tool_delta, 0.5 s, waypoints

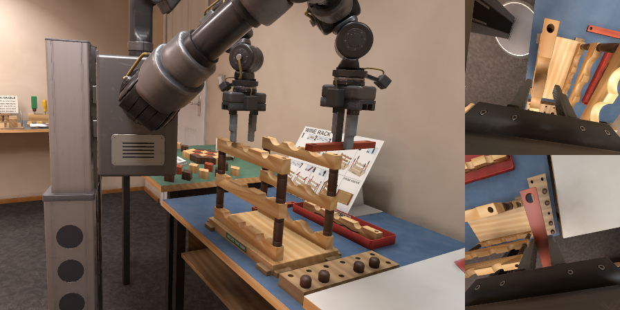R 242 115 808, 0 100 0, 49 0 -87, 23. L 34 145 1025, 0 100 0, 89 0 46, 44. Base. Camera 439, 1 19 98, 100 -5 0

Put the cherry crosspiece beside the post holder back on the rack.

R500409517500500500477 L569592472500500563500
